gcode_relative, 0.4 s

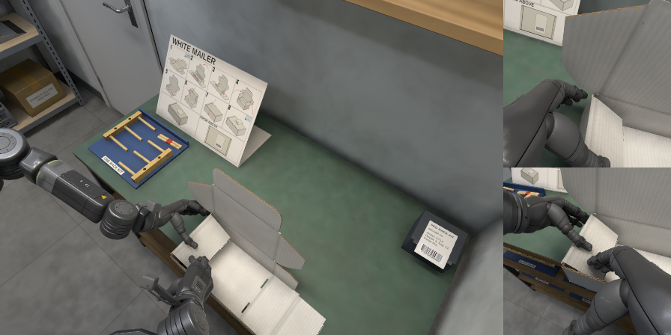R 403 -76 80, -16 58 -80, 99 9 -13, 96, tips 15 -12 123, 21 105 125, 4 106 125, -12 107 122, -28 104 102. L 537 -21 70, 22 -71 -67, -89 -42 16, 96, tips 15 9 122, 21 -103 125, 4 -106 125, -13 -107 121, -28 -103 103. Base. Camera 332 -366 862, 46 38 -81, 64 -77 0

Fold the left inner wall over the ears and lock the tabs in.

T1 G91 G1 X0.3 Y0.0 Z-0.2
T1 M100 (middle) -0.9 -0.5 0.0
T2 G91 G1 X-9.8 Y16.9 Z17.9 A-4.5 B8.5 C0.2 S64.1
T2 M100 (thumb) 1.5 -12.9 0.6
T2 M100 (index) -0.3 13.4 1.1
T2 M100 (middle) 0.0 16.8 0.0
T2 M100 (ring) 0.0 17.1 0.1
T2 M100 (little) 0.7 15.1 5.5
